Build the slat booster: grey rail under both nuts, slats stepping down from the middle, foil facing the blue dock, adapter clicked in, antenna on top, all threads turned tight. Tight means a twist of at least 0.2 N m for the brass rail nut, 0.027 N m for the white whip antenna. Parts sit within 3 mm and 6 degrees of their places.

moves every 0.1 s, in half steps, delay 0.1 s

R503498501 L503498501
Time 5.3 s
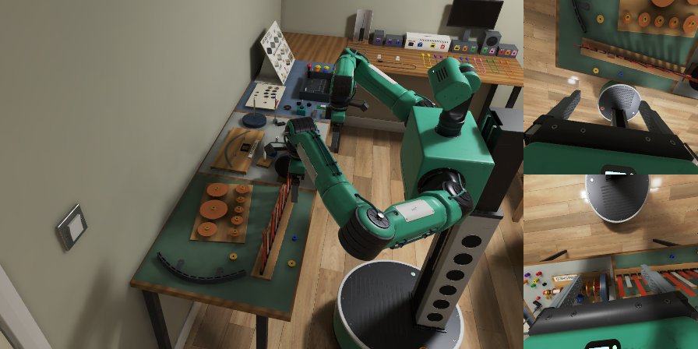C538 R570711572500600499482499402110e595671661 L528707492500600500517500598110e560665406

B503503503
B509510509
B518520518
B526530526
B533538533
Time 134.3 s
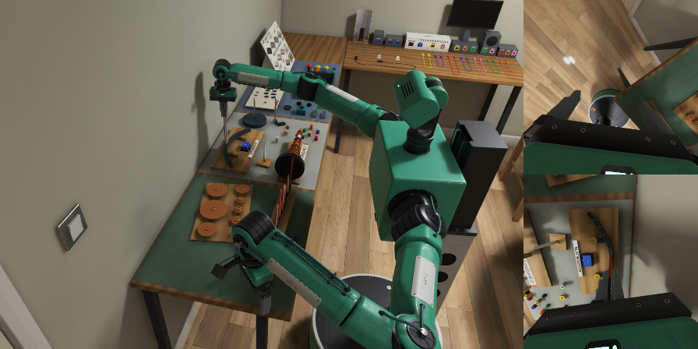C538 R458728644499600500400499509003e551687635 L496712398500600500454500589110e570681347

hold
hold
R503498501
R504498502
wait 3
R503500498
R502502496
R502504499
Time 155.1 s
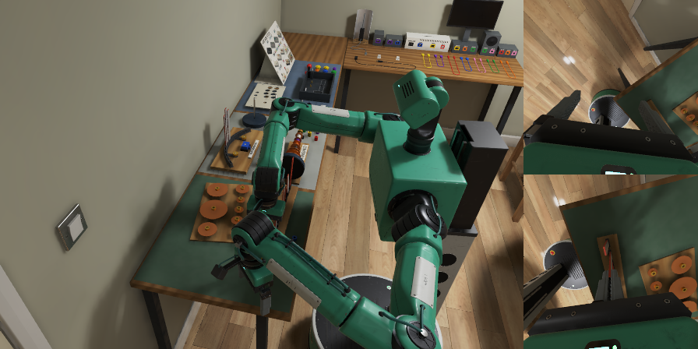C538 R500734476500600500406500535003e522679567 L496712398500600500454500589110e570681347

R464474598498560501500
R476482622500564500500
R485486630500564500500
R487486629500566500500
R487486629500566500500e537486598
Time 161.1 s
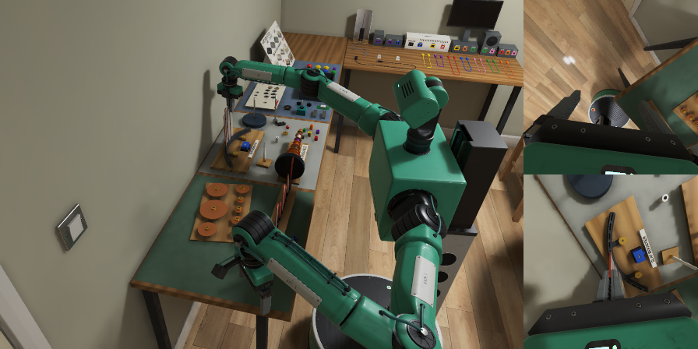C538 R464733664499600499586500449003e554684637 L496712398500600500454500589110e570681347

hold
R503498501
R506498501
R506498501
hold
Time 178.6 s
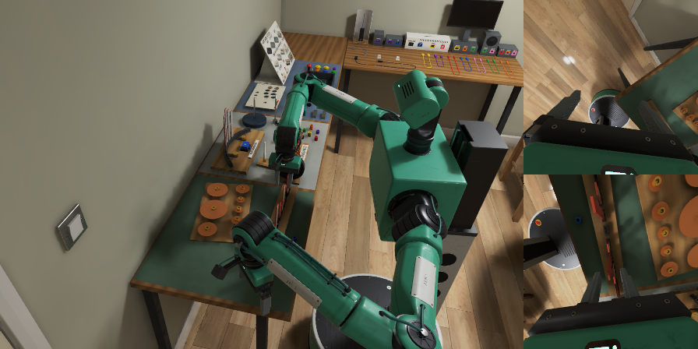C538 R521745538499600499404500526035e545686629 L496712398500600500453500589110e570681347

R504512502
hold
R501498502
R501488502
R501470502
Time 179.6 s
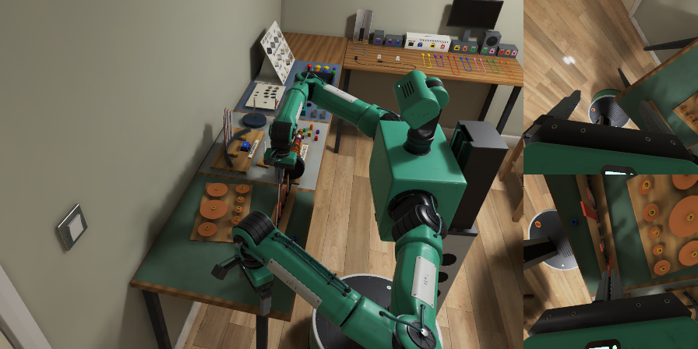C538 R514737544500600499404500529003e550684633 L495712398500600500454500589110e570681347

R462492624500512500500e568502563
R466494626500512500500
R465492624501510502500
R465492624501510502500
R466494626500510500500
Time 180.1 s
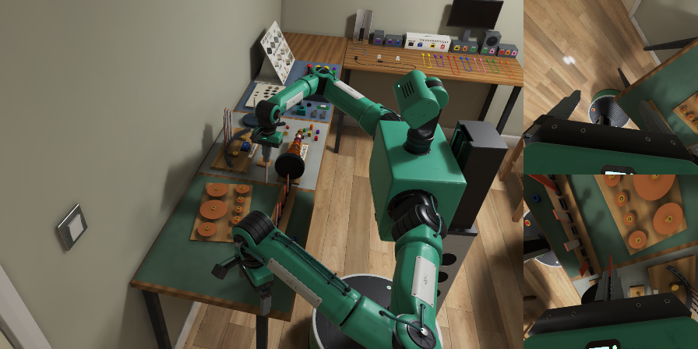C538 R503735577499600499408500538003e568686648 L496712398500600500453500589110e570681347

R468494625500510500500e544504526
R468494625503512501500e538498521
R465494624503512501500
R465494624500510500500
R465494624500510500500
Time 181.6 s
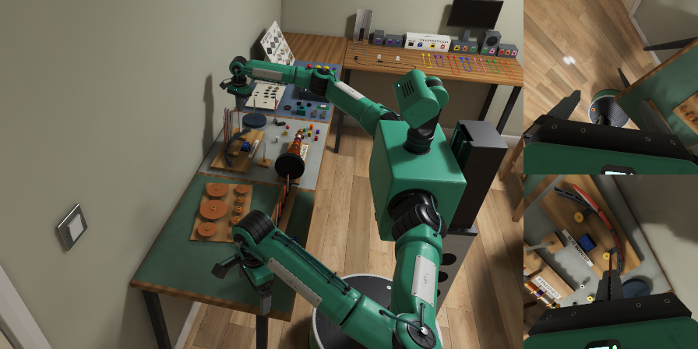C538 R472736670500600498421501562003e560688643 L495712398500600500454500589110e570681347

R484508501
hold
hold
hold
R501498497
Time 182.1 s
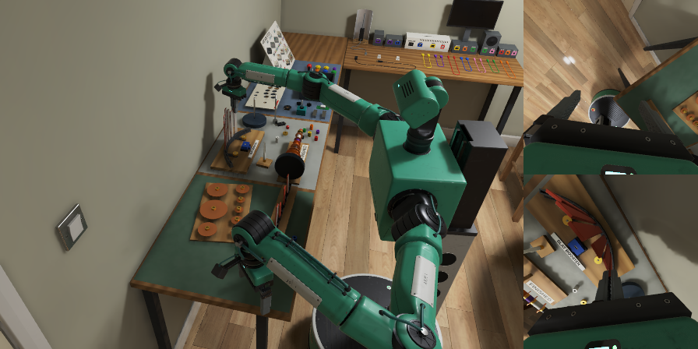C538 R468738671499600499421500562003e557689640 L496712398500600500454500589110e570681347

hold
R501498494
hold
hold
R502498499
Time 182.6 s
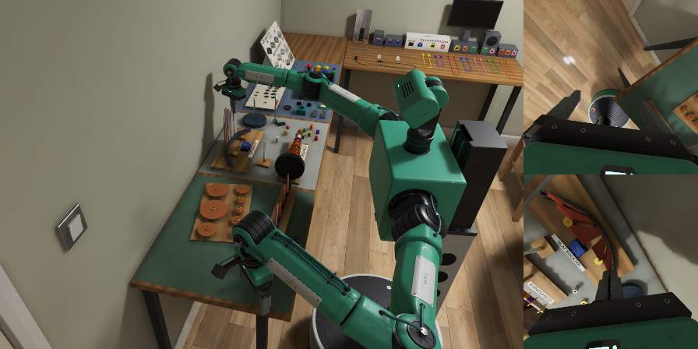C538 R468738670499600499421500562003e557689640 L496712398500600500454500589110e570681347

hold
hold
R501498502
hold
R500498500
hold
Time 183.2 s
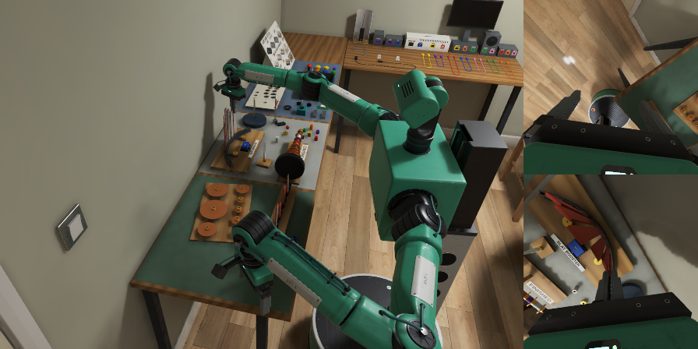C538 R468738671500600499421500562003e556689640 L496712398500600500454500589110e570681347

hold
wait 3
R506498501
hold
hold
hold
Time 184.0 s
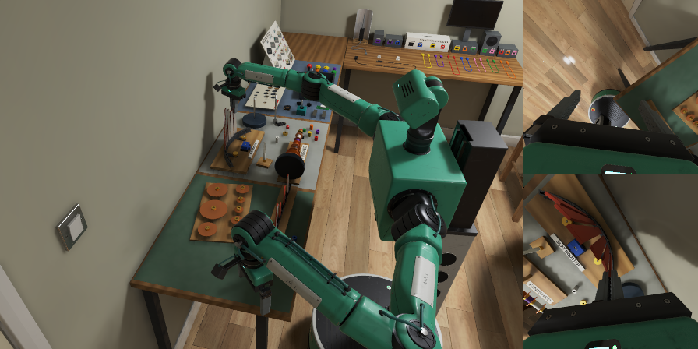C538 R468738671499600499421500562003e556689640 L496712398500600500454500589110e570681347

R503500498
R504502495
R505504497
R504504499
R506506501
R506506501
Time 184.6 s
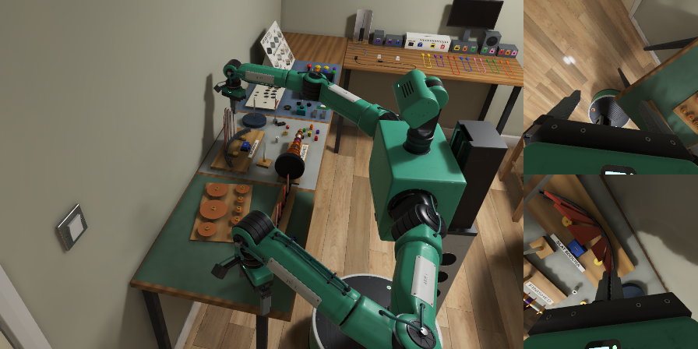C538 R468740670499600499421500562003e557689640 L496712398500600500454500589110e570681347

R506504501
R503504501
hold
hold
hold
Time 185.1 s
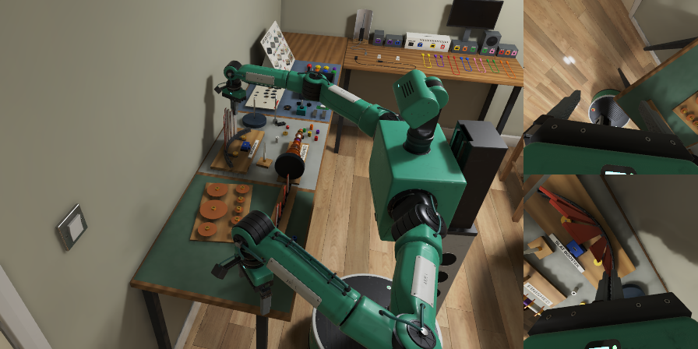C538 R468741670499600499421500562003e557690641 L496712398500600500454500589110e570681347

R504498499
hold
hold
R503506501
R502514499
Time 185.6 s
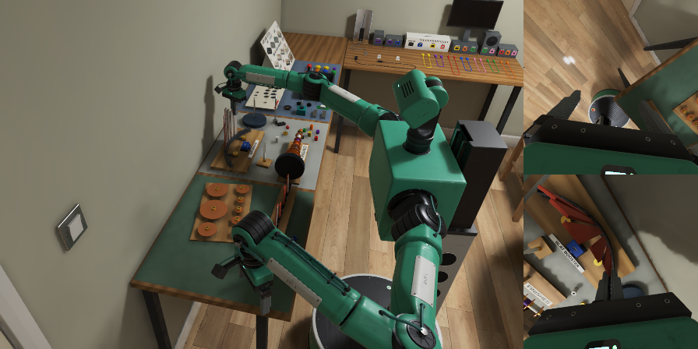C538 R468741670499600499421500562003e557690641 L496712398500600500454500589110e570681347

R502518499
R503514498
R503508498501494502500
R504504499500490500500
R503504501500492500500
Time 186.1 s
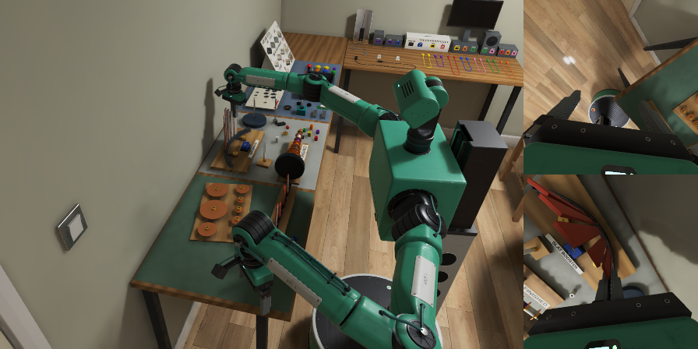C538 R468744670499600500420499560003e558692641 L496712398500600500454500589110e570681347

hold
hold
hold
hold
hold
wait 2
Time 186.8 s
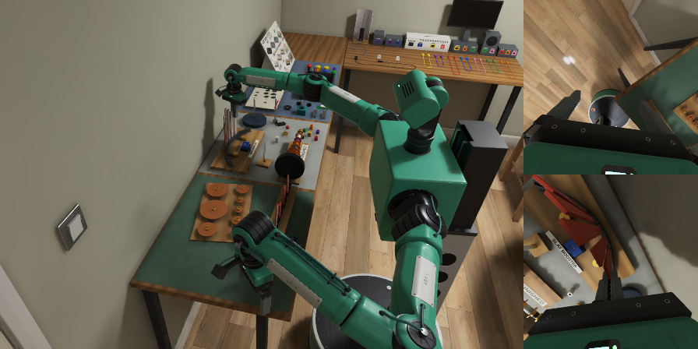C538 R468744670499600500419499558003e558691641 L496712398500600500454500589110e570681347

hold
R503504501500500500510
R503504501500500500506
hold
hold
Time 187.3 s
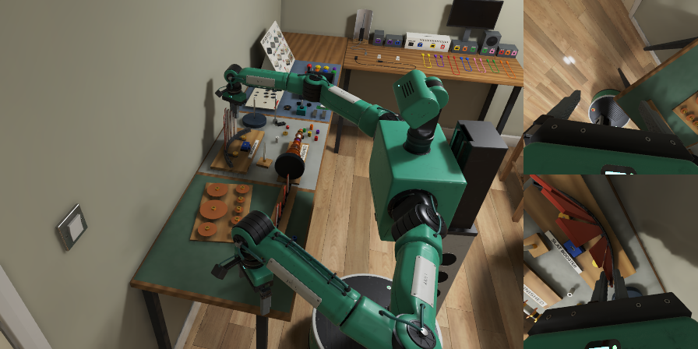C538 R468745671499600499419500558007e558692641 L495712398500600500454500589110e570681347

R503492498
R503482498
R502472499
R502462499
R505454497
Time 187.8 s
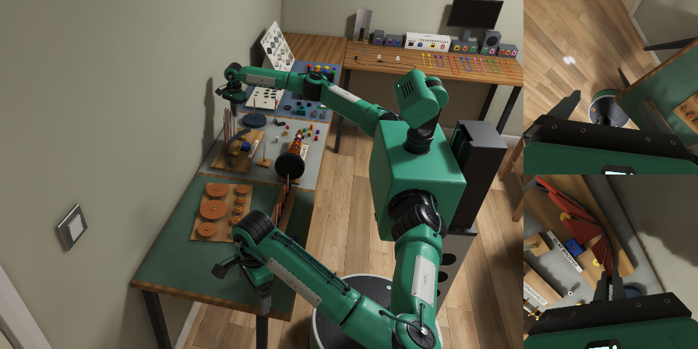C538 R468741670499600499419499558007e558690641 L496712398500600500454500589110e570681347

R514450486500498500500
R531446470500496500528
R550440445500496500500
R564434423500494500500
R569440406499494498500
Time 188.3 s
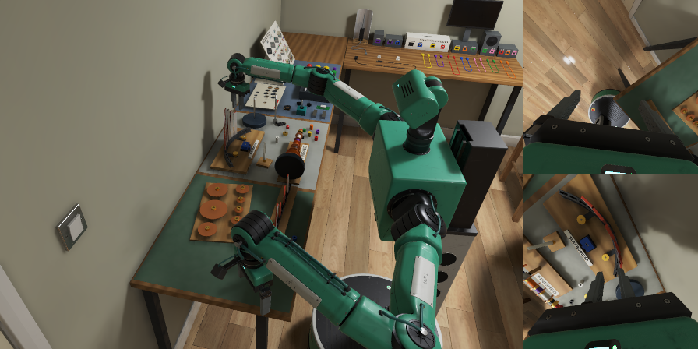C538 R477725659499600500416499555035e570684649 L496712398500600500454500589110e570681347

R563452393497494499500
R556468381497492499500e534488516
R549480376499492498500
R544490372499492498500
R542496371497492499500
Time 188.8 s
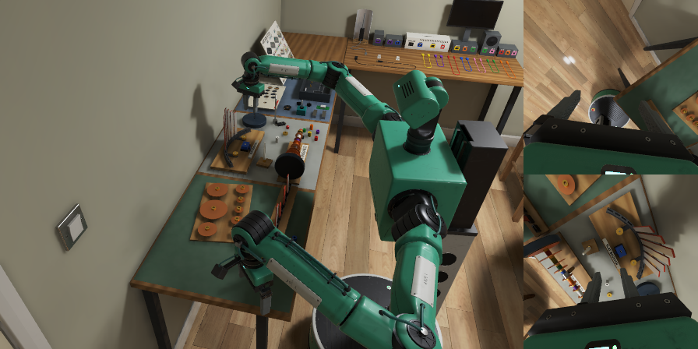C538 R491717628499600500413499549035e580682654 L496712398500600500453500589110e570681347

R541498370497492499500
R541500370499494498500
R539500371499494498500e470488484
R538500369499492498500e461482478
R538498369498492501500e455482472
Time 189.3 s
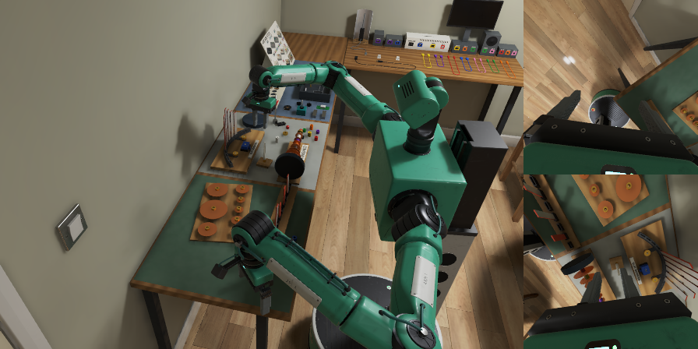C538 R500717597499600500410499544035e574680650 L495712398500600500454500589110e570681347

R539498371498492501500e448482465
R539500371499492498500
R539500371499494498500
R539500371497494499500
R537500372498492501500e430478434
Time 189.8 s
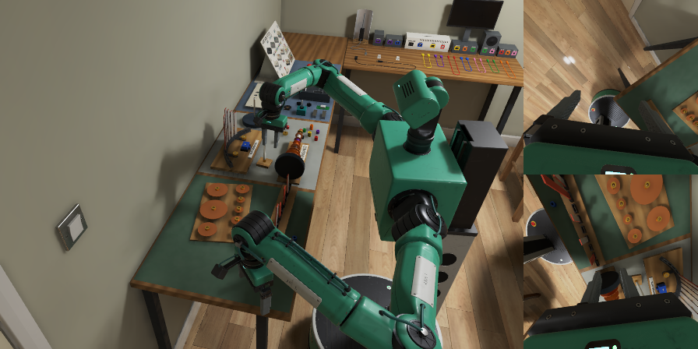C538 R510717562499600500407499538035e558675639 L495712398500600500454500589110e570681347

R536504373500492500500e427474423
R531514374500492500500e426482415
R519534377497492499500e427498409
R507552385497492499500
R494570401498492501500
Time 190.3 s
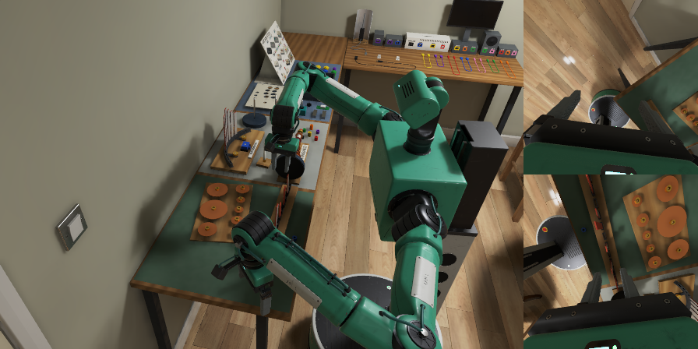C538 R517722527499600500405499531035e539672615 L496712398500600500453500589110e570681347

R486576421498492501500
R483564446
R487546470498498501500
R493522490
R499504498
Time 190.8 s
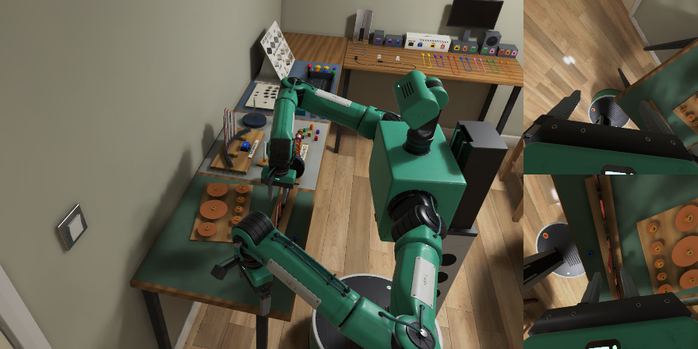C538 R514738511499600500403499526035e530679603 L495712398500600500454500589110e569681347

hold
hold
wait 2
R501500504
R499500506
hold
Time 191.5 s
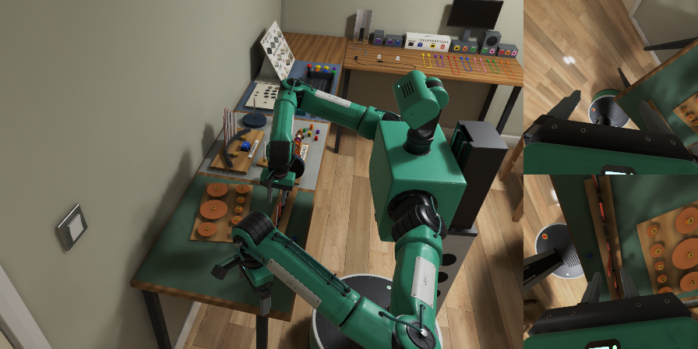C538 R513739511499600499403499526035e530679603 L496712398500600500453500589110e570681347

hold
hold
R503516501
R506534501
R506540501
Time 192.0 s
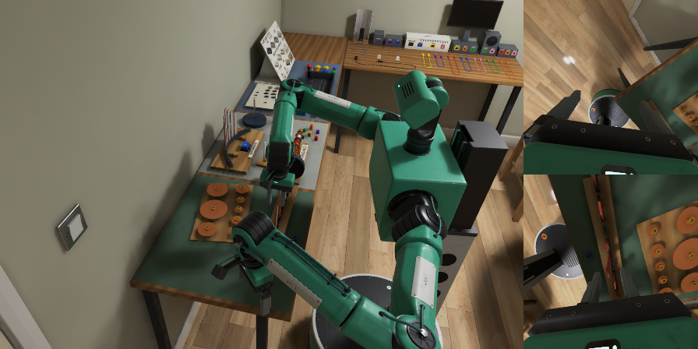C538 R513744511499600499404499526035e530681603 L496712398500600500454500589110e570681347

R503536501500500500465
R503522501
hold
hold
R502494503
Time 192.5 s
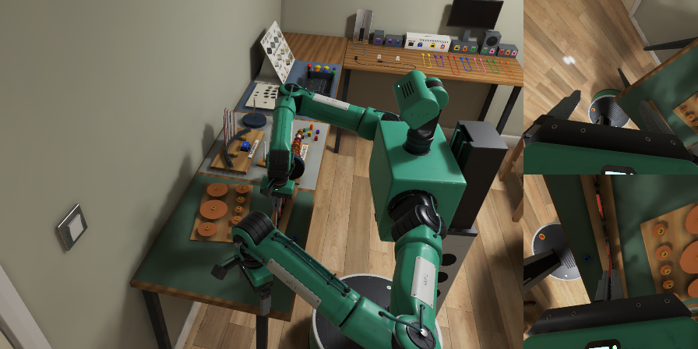C538 R514748511499600499404499526003e529684603 L496712398500600500454500589110e570681347

R501478502
R498460504500498500500e503474498
R479452509500496500500
R459456522500496500500
R450470562500492500500
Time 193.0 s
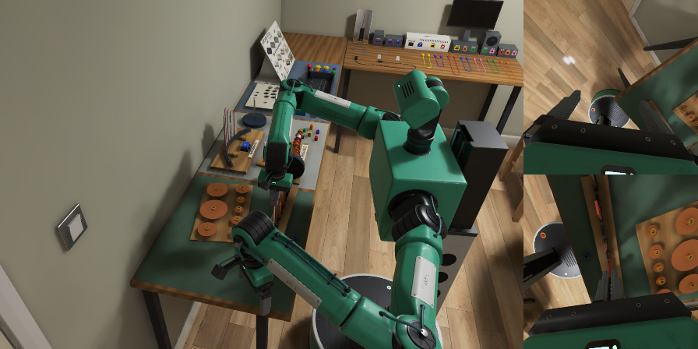C538 R509739513499600500403499524003e531679604 L496712398500600500454500589110e570681347

R451482603500488500500
R456490625498488501500
R459492630500488500500
R461492629500488500500
R462492626501486502500e554506567
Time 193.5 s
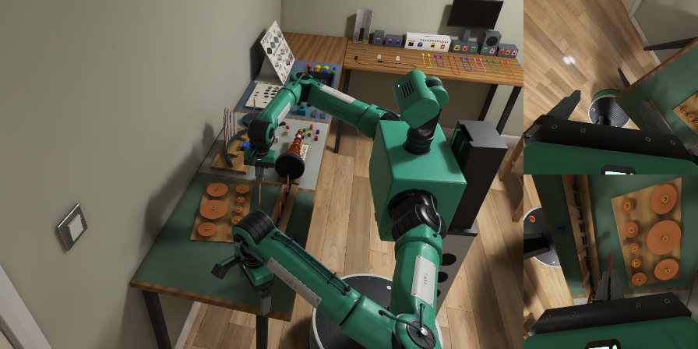C538 R496736545499600499401500513003e544682626 L496712398500600500454500589110e570681347

R461492629501486502500e554502560
R461492629500486500500
R461494629502488499500
R461494629503488501500
R462492626501486502500
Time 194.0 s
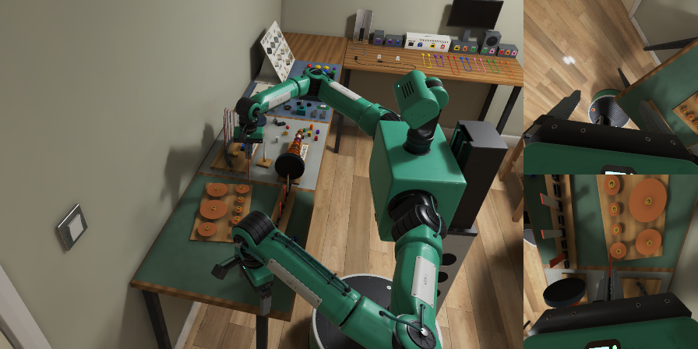C538 R485734580499600499400499501003e557684640 L496712398500600500454500589110e570681347

R462492626500486500500
R461492629500488500500e520500516
R461494629501488502500
R460492628501488502500
R458494624501488502500
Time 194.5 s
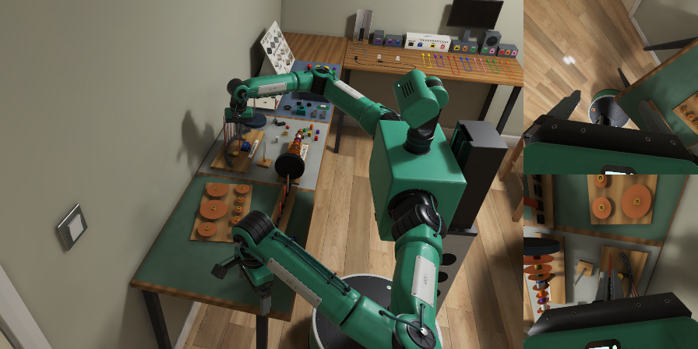C538 R474733615499600498401499489003e563685645 L496712398500600500454500589110e570681347

R449504601501490502500
R441518570503492501500
R442526539
R451526513
R471514500
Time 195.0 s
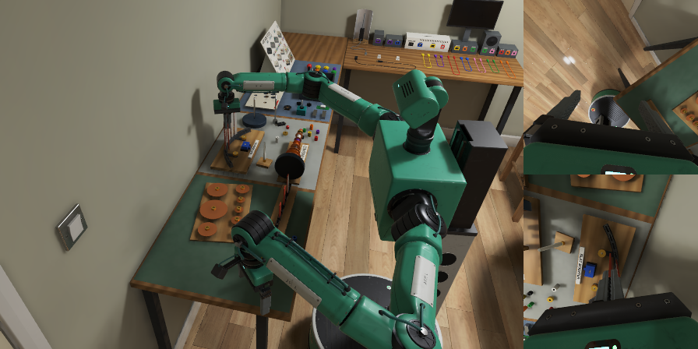C538 R460738632500600499401499483003e554688638 L495712398500600500454500589110e570681347

hold
hold
hold
R502500499
hold
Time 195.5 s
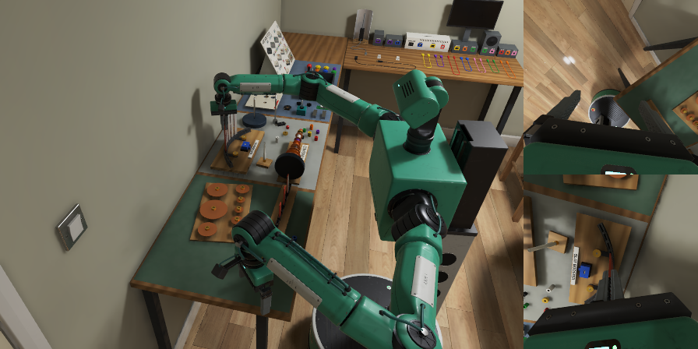C538 R459738632499600500401499483003e553688637 L496712398500600500454500589110e570681347

hold
R502498496
hold
hold
hold
